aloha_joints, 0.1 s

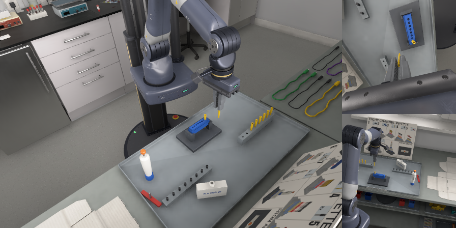R joints -7 29 83 0 68 -98, 508 54 162, 0 0 -100, -97 -26 0, 7. Torso joints 429. Base. Camera 990 -292 669, -69 25 -68, 41 91 -8
[-0.118, 0.501, 1.449, 0.001, 1.190, -1.717, 0.07, 0.429, 0.000, 0.000, 0.000]

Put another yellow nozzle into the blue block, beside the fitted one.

[-0.054, 0.435, 1.531, -0.003, 1.179, -1.779, 0.06, 0.429, 0.000, 0.000, 0.000]
